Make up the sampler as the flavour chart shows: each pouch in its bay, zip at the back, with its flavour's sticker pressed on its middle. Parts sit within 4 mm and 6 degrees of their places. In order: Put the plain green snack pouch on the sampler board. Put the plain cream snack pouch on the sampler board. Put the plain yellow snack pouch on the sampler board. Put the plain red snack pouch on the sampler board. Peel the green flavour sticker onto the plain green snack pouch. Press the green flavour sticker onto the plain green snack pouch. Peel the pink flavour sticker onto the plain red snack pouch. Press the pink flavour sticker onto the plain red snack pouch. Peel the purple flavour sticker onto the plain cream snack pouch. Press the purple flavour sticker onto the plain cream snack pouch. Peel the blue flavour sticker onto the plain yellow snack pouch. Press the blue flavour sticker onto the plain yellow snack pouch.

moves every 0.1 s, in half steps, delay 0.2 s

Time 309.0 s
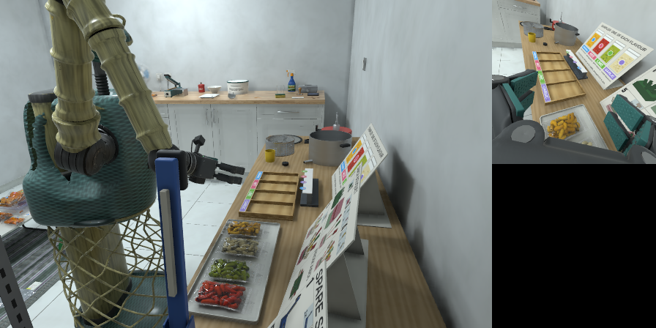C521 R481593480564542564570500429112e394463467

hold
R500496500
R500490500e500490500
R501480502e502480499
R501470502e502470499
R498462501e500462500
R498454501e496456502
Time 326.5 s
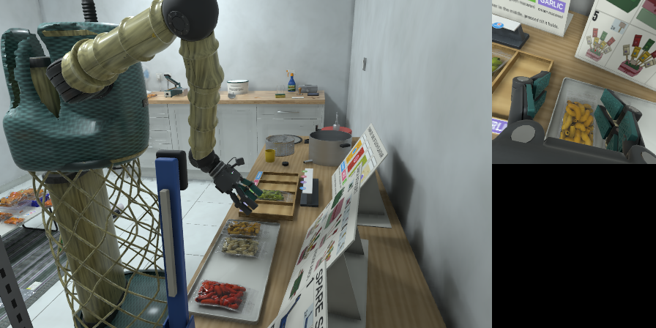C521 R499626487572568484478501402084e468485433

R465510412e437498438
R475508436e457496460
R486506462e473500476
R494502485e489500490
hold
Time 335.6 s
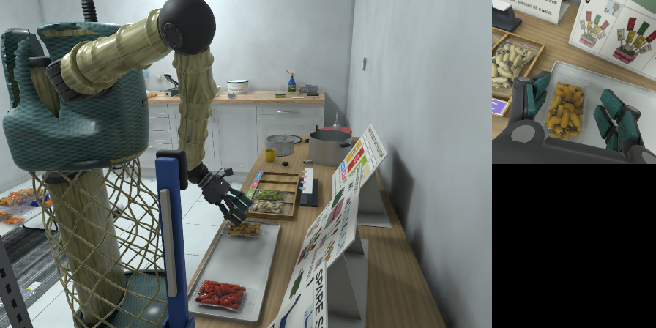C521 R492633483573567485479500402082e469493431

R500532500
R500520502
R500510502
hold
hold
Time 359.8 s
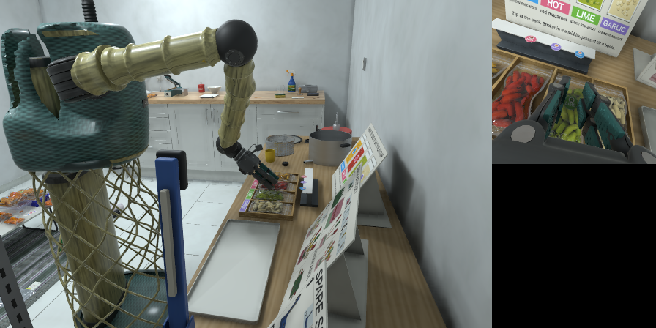C521 R520630543574565483478500402024e492502477

R500506500
R500512500
R500520500
R502526500
R502526500
R500520500
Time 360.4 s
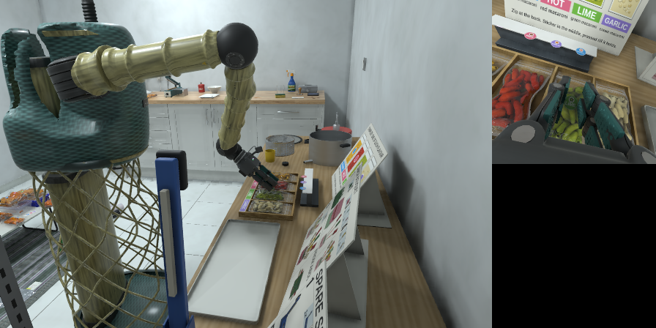C521 R520633543574565483478500402024e492504477

R498514500
R498510500
hold
R500504500500500500507
hold
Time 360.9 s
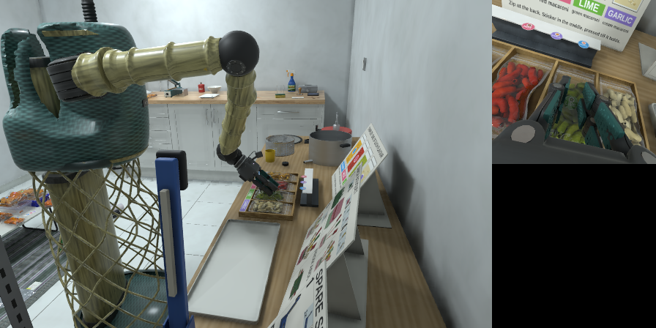C521 R520638543575564483478500402024e493508478

hold
hold
hold
hold
hold
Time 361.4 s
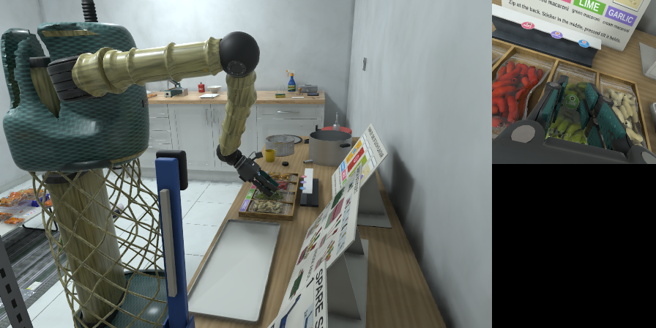C521 R520638543575564483478500402031e493509478

R500498500
R500490500
R502480501
R505468503
R515458511e495464505
R530456521500500500503e497460511
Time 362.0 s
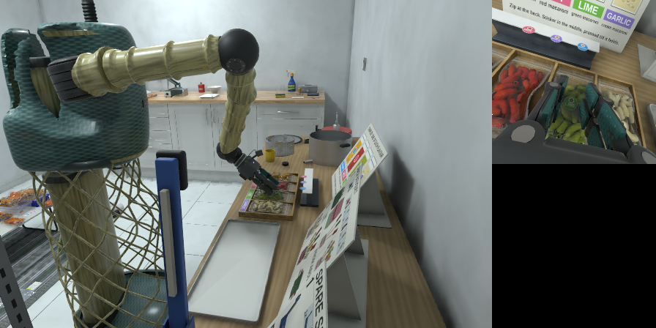C521 R520635543575564483478500402031e493507477

R553460538e499466521
R571468552500500500504e503478534
R586480561
R593490565
R586500561
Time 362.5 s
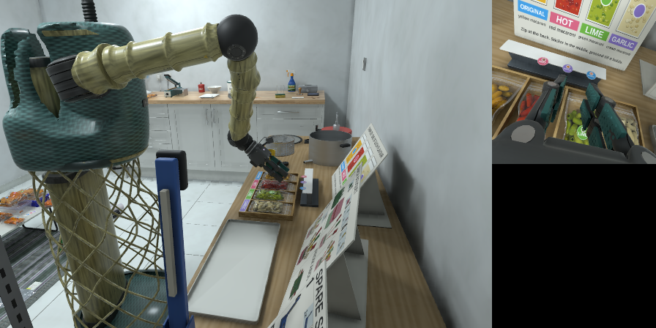C521 R533625552575564483478500402035e492498482

R573504551
R551506537
R528506522
R513504509
R502500501500498500500
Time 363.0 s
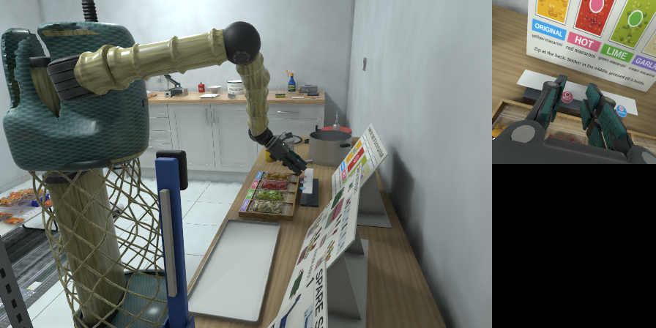C521 R553625566574565483478500402035e494502493

R500500500
R500500500
hold
R502504500
R504508499e501504504
R506512500e501506506
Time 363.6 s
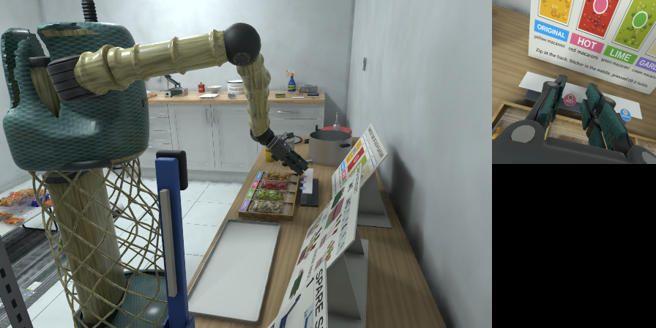C521 R554626567575565484479500402035e495502494

R510514499e502510508
R510516499
R510516499
R508510498
R504504499
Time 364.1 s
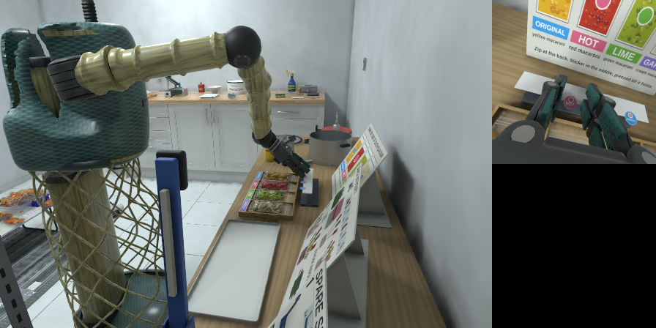C521 R556629566575565484479500402035e495505496

R504504499500500500488
hold
hold
hold
hold
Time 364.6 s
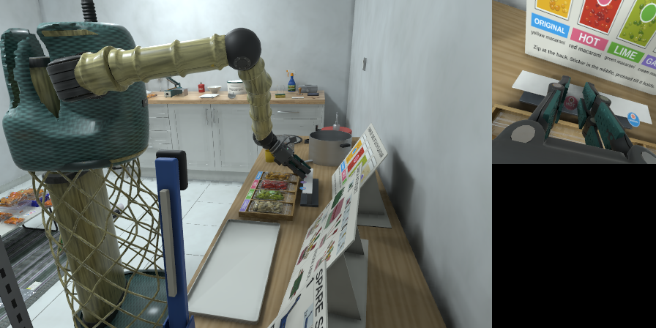C521 R557630566574565483479500402024e495506496

hold
R504500499
R504496499
R500486500
R492474502
R474472503
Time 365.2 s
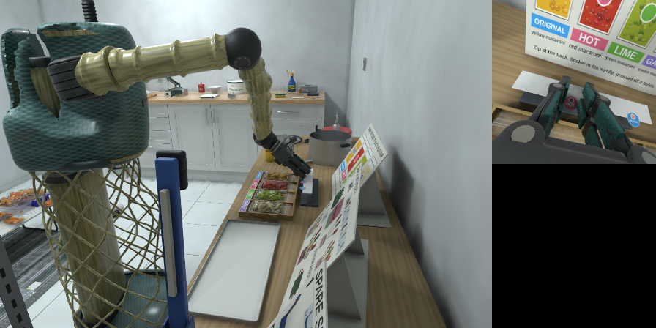C521 R557630566574565483479500402024e495506496

R459476502
R443488502
R431500503
R422510503500502500500e501500512
R420518504
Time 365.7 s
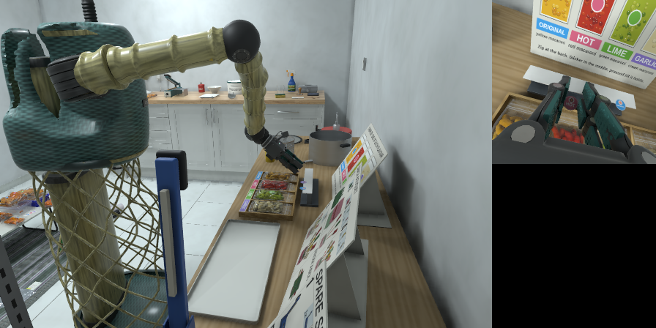C521 R546624567575565484479500402024e494501494

R429522504
R443524502
R461518500
R473512501
hold
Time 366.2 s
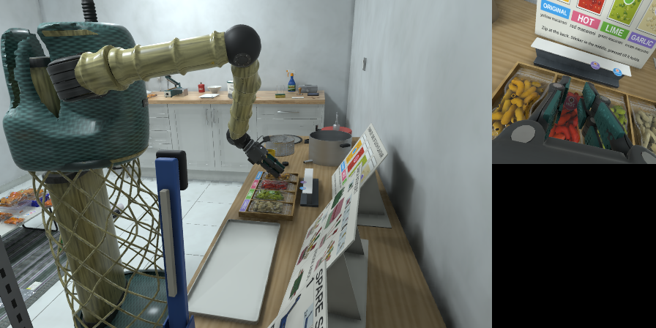C521 R528629567575565484478500402024e495503496

R496502501
R500500500
hold
R500500500
R500506500500502500500
R500512500
R500520502
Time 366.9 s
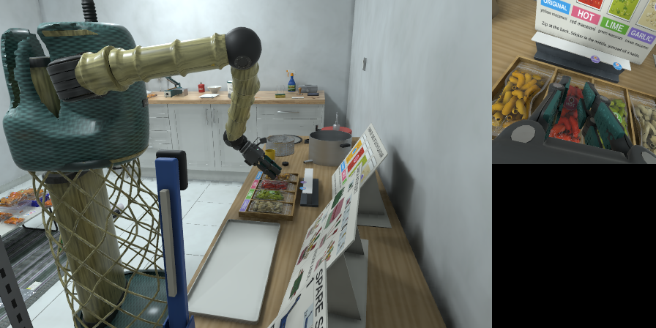C521 R525630567574565483478500402024e495505497

R502524501
R500524500
R498520500
R500514500
R500508500
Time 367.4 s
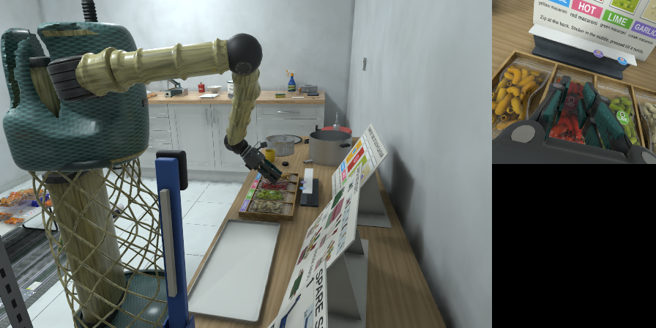C521 R526636567574565482477500403024e496510498

R500506500
R500506500500502500507
hold
hold
hold
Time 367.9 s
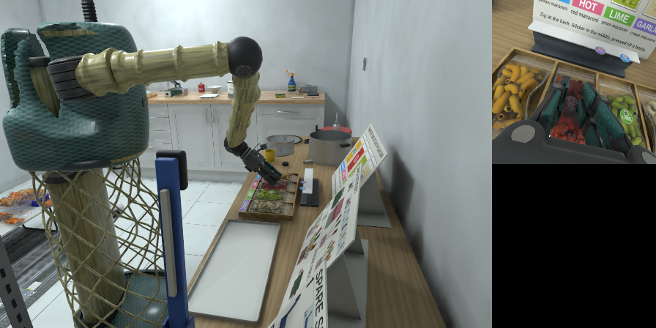C521 R526637567575564482477500403025e496512499

hold
hold
R500496500
R500490500e499484504
R500480500e498478500
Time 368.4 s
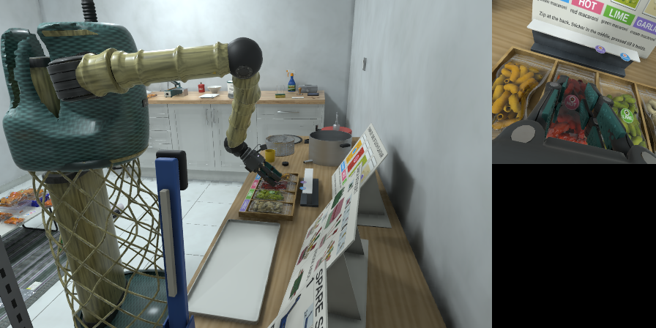C521 R526638567574564482476500403031e496512499

R502470500
R511462493
R522458488500498500503
R538462478
R552472468
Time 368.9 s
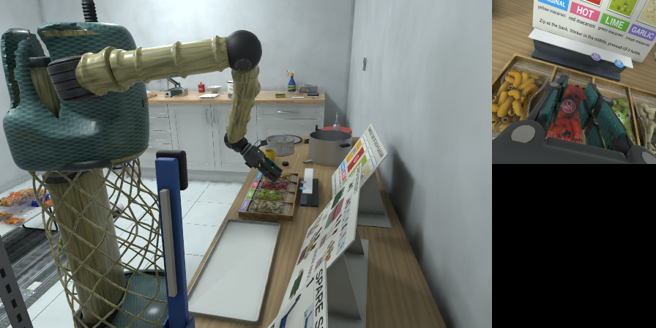C521 R526632567574564482476500403031e495506497

R564482461500498502500
R570490457e492482461
R564498461e494488469
R554502468500498502500e495498474
R538502478e496496485
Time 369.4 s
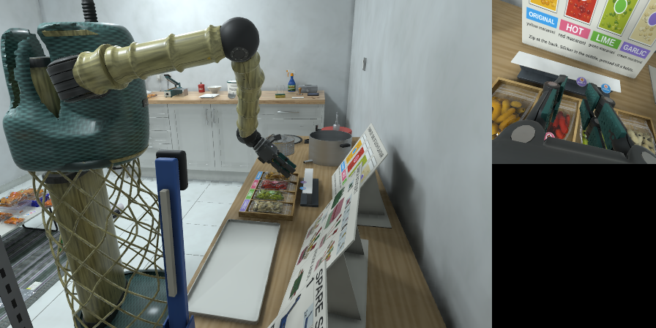C521 R541625558574565483478500402034e493499487

R525500485e498498492
R511500493
hold
hold
R502504500
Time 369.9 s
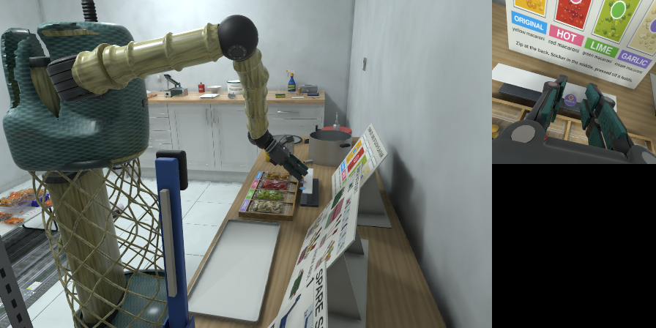C521 R551625552573566484479500402034e492498483

R504508499
R506514499
R508516500
R510516499
R510514498
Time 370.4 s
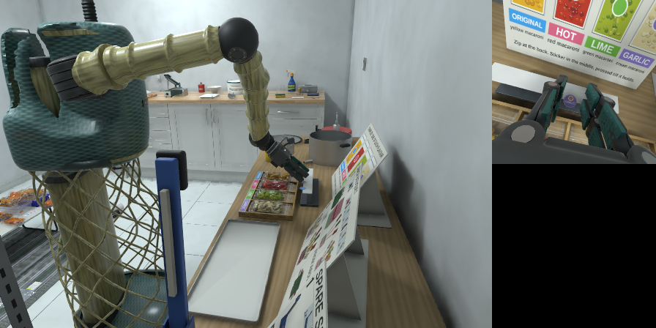C521 R552628552573566484479500402034e493500483

R508510498
R504506499
hold
hold
R504506499500500500489
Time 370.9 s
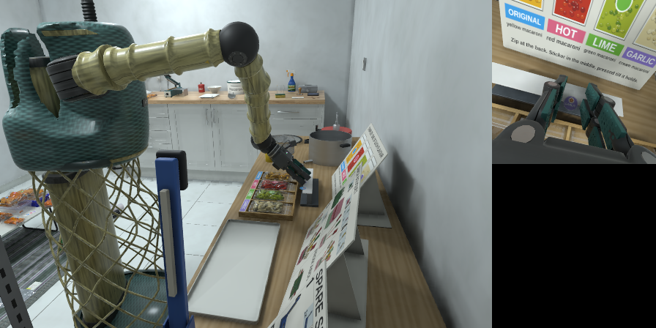C521 R554630552573566484479500402034e493502484

hold
hold
R504504499
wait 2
R504500499
R502494500
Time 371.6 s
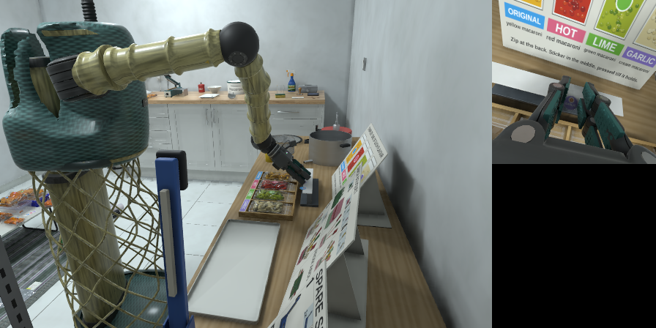C521 R554630551573566484479500402024e493502484

R495482497
R483472490
R462468475
R444472459
R427484440e482476445
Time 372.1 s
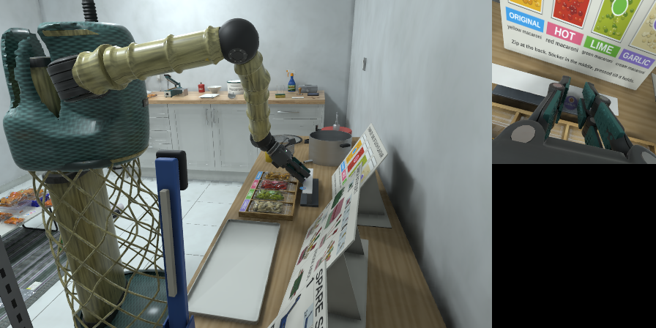C521 R552627550573566484479500402024e492499482

R413498425e479484441
R407510419500502500500e479496435
R405522419e481510433
R415526427e483518442
R429528440e486522454
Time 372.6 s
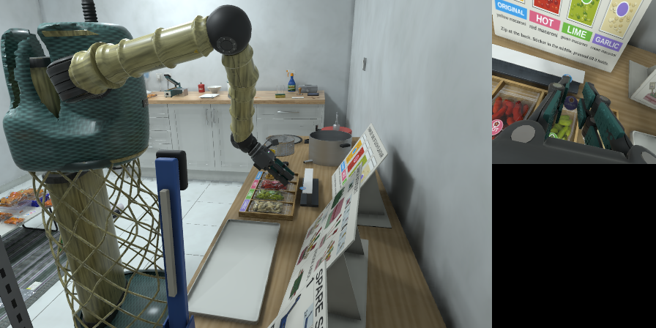C521 R532624533574566484479500402024e487494466

R450522457
R469516475
R485508489
hold
R500500500
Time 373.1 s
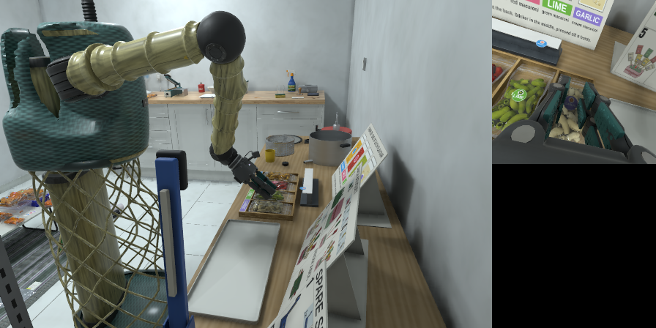C521 R515630519574566484478500402024e484499454

hold
hold
R500506500
R502512500500502500500
R502520500
R502526501
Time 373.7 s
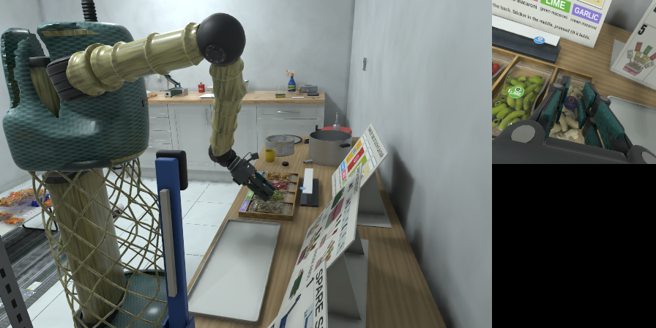C521 R514631518573566483478500403024e484499454

R502526500
R500522500
R498516500
R498510500
hold
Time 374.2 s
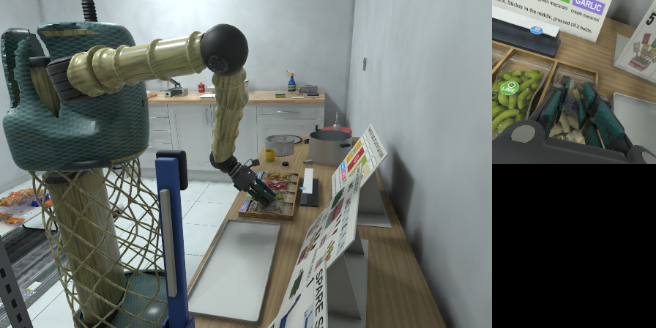C521 R515637518573566483477500403024e485505455

R500506500500500500507
hold
R500504500
hold
hold
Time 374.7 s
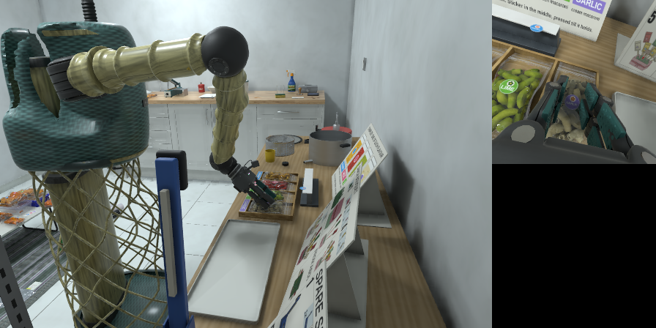C521 R515638518574565483477500403030e485506455

hold
hold
R500496500e501490504
R500492500
R500482502
R502470501
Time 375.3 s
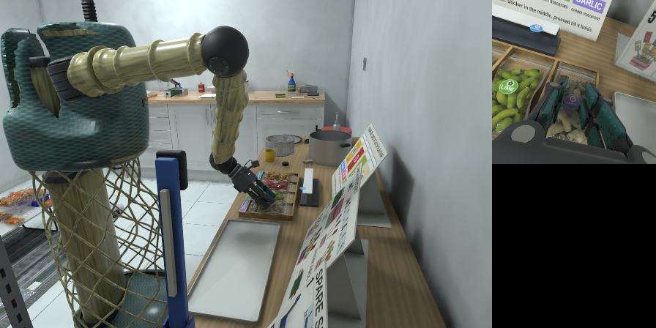C521 R515638518573566483477500403031e485506455

R512460507
R527456516500500500503
R549460529
R568468540500500498505e508470533
R583478549500498498500e514480546
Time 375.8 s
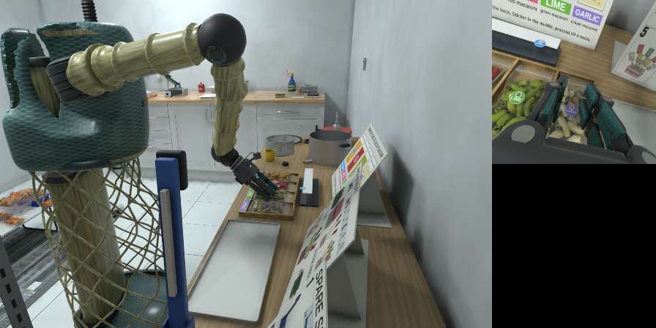C521 R518629520573566483477500403031e484498455

R590488553e517492549
R583498551e517504549
R571504544500498498500e516508545
R549506531e512512530
R530504519
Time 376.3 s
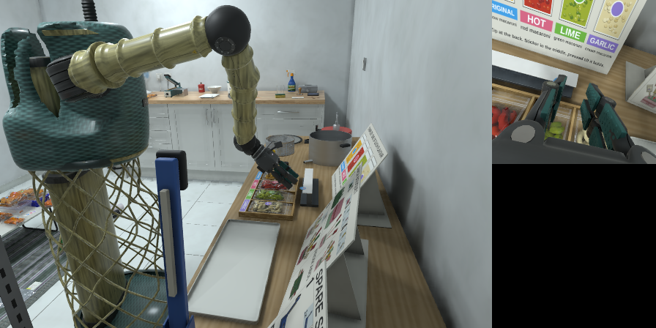C521 R540624533574565483478500403036e488494467

R512502507
R504500501
R500500500
hold
hold
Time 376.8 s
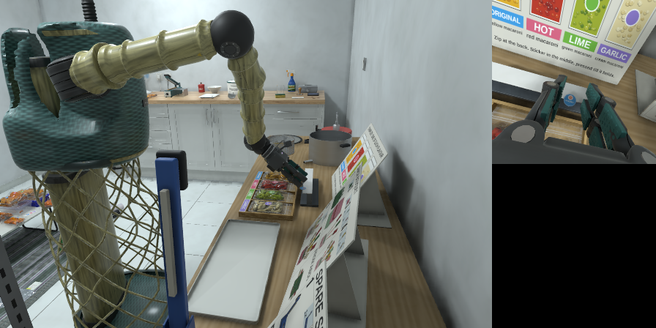C521 R548626537575564484478500402036e489496472

R500504500
R504508499
R506512500
R508516500
R510516499
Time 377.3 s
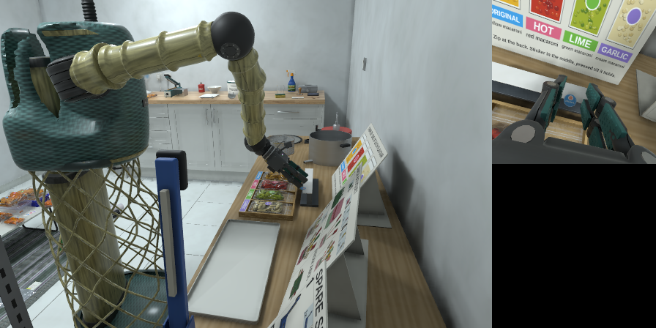C521 R548627537575564484479500402036e490497472

R510514499
R508510500
hold
R504504499
R504504499500500500487
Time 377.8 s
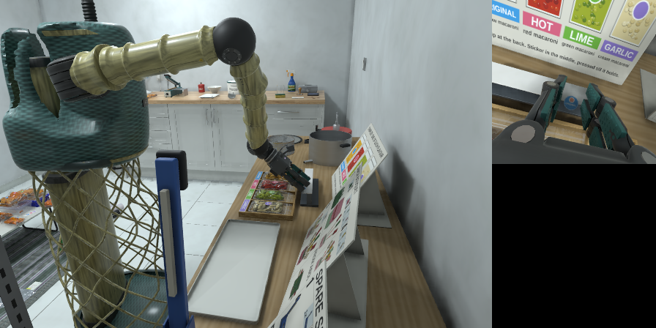C521 R550630537575564484478500402036e490501472

hold
hold
hold
hold
hold
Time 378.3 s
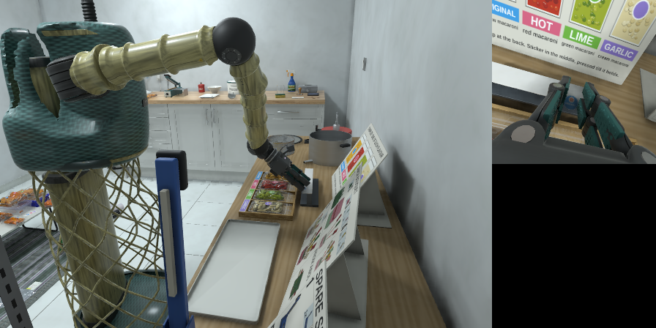C521 R550630537574565483478500402024e490501472

R504500499
R502494501
R499484504
R493474512
R485468531
R477470554e506480538
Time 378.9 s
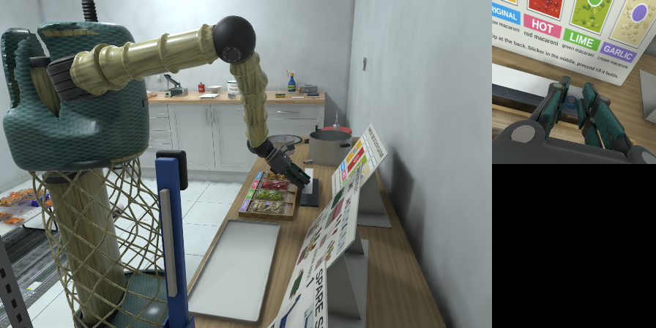C521 R550628538575565483478500402024e490499472

R470482578e512490563
R467492597
R463502606
R464508608
R464518608e514532595
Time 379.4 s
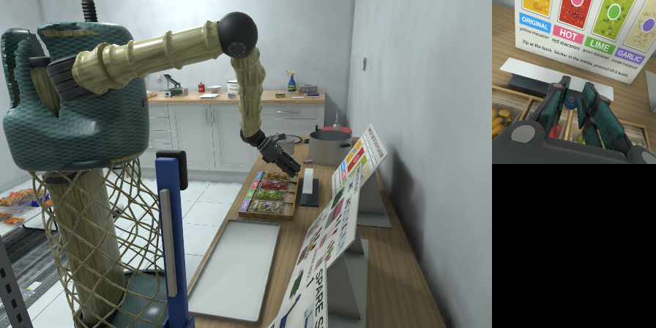C521 R543623557575564484479500402024e492496484

R464522608e510534596
R467524597e507538583
R473522579e503534569
R481518554
R486512535
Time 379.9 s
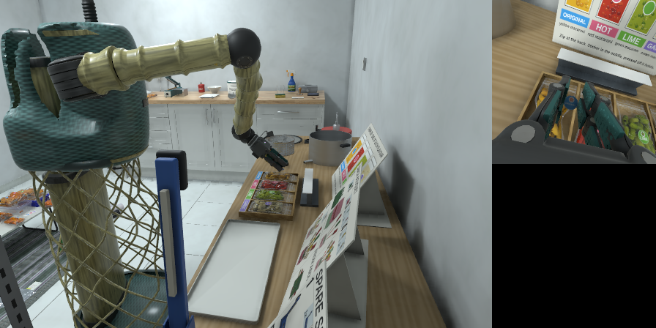C521 R533628585575564483478500402024e495505509

R494506516
hold
hold
hold
R500500500500502500500
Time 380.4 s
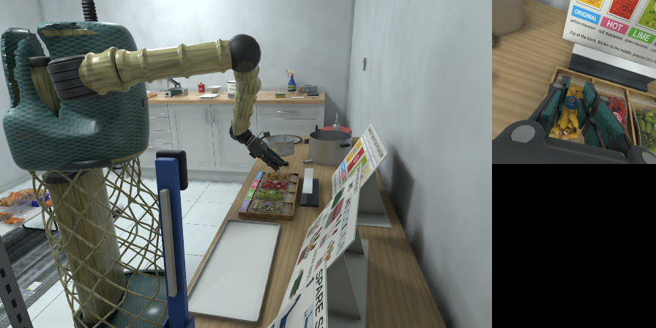C521 R531631592575564483478500402024e495509516

hold
R499506502
R500512500
R500520500
R500524502
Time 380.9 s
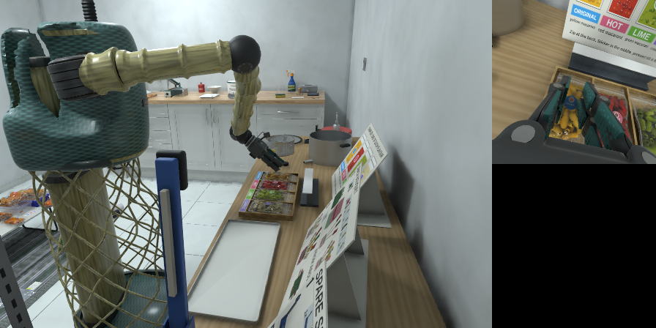C521 R531632592575564483478500403024e495510517

R499524502
R498520500
R498514500
R500508500
R500506500
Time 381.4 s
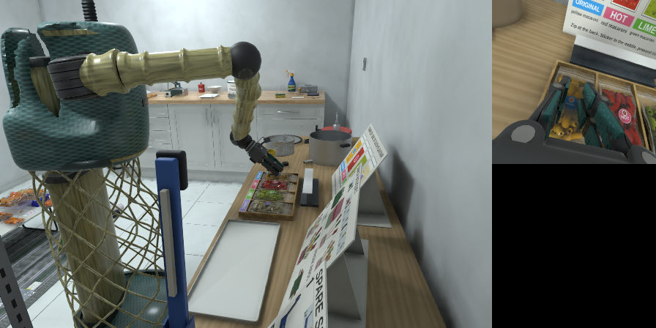C521 R531637592575564483477500403024e496515518

R500506500500500500507
hold
hold
hold
hold
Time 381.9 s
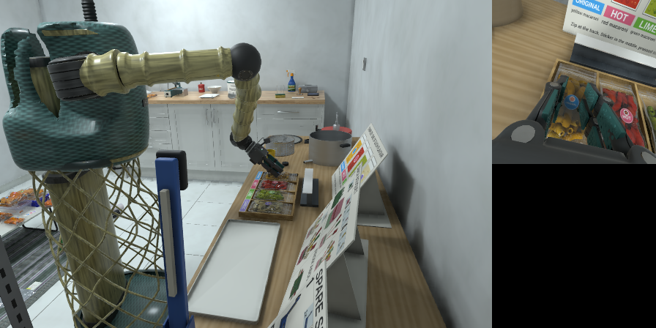C521 R531638592575564483477500403030e496516518

hold
R500498500
R500492500
R500480500
R499470502500500500508
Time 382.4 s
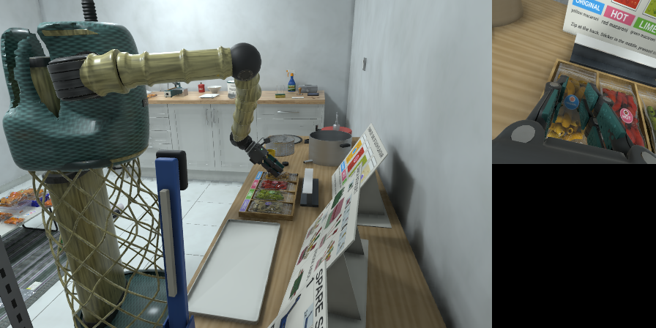C521 R531638592575564483477500403031e496515518

R499460502
R496456501500500500524e497462495
R490458501
R486458503500500500530
R485462504
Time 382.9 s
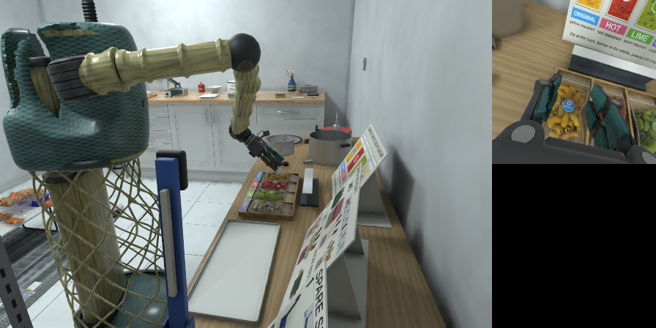C521 R530628592575564483478500403057e495509517

R481466505500500500533
R477466506
R473464507500500500520
R473462507
R473466507
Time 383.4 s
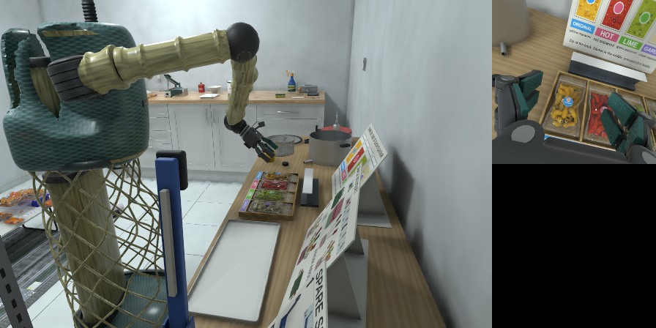C521 R524618593575564483478500402104e494501515

R481474505
R486482503
R492490502
hold
hold
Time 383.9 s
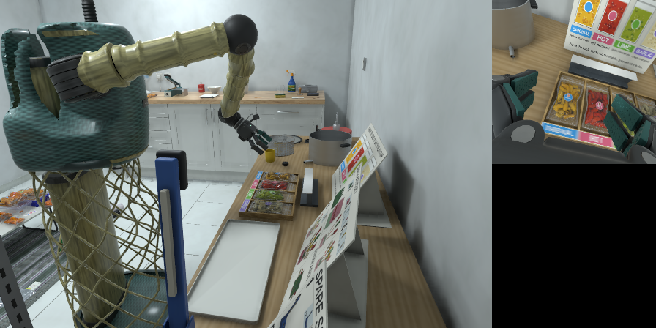C521 R519611595575564483478500402111e493495515

hold
hold
hold
hold
hold
